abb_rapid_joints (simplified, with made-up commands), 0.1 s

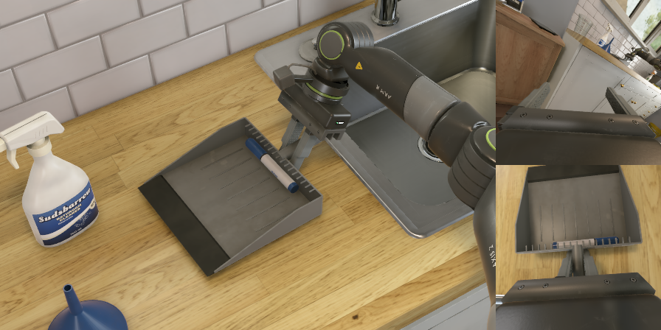R joints 18 80 48 -78 92 -81, 445 -689 943, 35 37 -86, 73 -69 0, 18. L joints 30 36 38 -60 90 -79, 598 347 810, 36 -93 -7, -83 -35 43, 110. Torso joints 644. Camera 258 177 1917, 19 -64 -74, -97 -22 -6
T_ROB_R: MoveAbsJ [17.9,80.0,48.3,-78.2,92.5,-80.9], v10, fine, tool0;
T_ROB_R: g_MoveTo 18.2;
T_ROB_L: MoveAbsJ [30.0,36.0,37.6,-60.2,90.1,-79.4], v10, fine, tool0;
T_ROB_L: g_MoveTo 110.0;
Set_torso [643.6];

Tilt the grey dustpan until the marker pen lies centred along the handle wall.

T_ROB_R: MoveAbsJ [18.3,79.3,48.6,-80.3,93.3,-81.9], v100, fine, tool0;
T_ROB_R: g_MoveTo 0.4;
